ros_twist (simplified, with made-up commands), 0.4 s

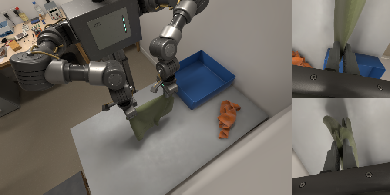R 541 -142 343, 0 0 -100, -100 2 0, 8. L 544 72 343, 0 0 -100, -100 2 0, 8. Camera 877 -187 996, -49 21 -85, 52 85 -9

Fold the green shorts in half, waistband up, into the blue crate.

right_twist: {linear: {x: -0.003, y: -0.001, z: 0.089}, angular: {x: 0.00, y: -0.01, z: 0.00}}
right_gripper: {position: 0.008}
left_twist: {linear: {x: 0.000, y: -0.001, z: 0.088}, angular: {x: 0.00, y: 0.00, z: 0.00}}
left_gripper: {position: 0.007}
